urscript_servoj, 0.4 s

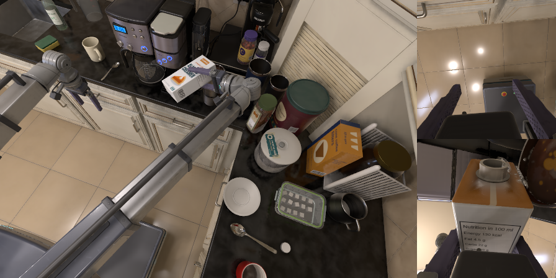R joints 22 172 206 72 -100 -6, 818 -246 1144, 20 93 -31, -1 -32 -95, 57. L joints 0 70 116 0 -90 0, 637 171 981, 0 0 -100, 0 -100 0, 80. Torso joints 730. Camera 286 -441 1725, 45 8 -89, 32 -95 7
servoj([0.3912, 0.172, 0.206, 1.2481, -1.7394, -0.1132]) # right
rq_move(73) # right
servoj([0.0016, 0.070, 0.116, -0.0004, -1.5718, -0.0012]) # left
rq_move(0) # left
set_torso([0.730])

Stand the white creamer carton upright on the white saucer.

servoj([0.3900, 0.169, 0.202, 1.2395, -1.7286, -0.1418]) # right
rq_move(81) # right
